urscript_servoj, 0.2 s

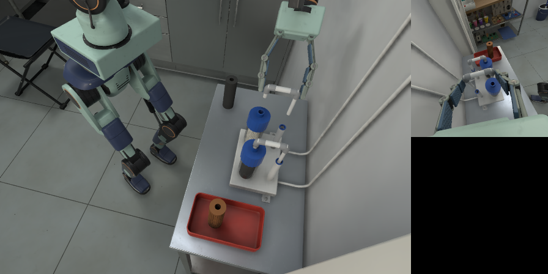R joints -31 35 -2 90 -50 70 -58, 584 80 261, 30 -68 -67, -92 -39 -2, 83. Torso joints 373. Base. Camera 691 -380 709, -31 44 -84, 79 61 2
servoj([-0.5461, 0.6143, -0.0369, 1.5689, -0.8730, 1.2278, -1.0165])
rq_move(101)
set_torso([0.373])
set_base([0.000, 0.000, 0.0000])

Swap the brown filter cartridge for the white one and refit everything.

servoj([-0.5499, 0.6599, -0.0424, 1.5921, -0.8951, 1.1768, -0.9704])
rq_move(119)
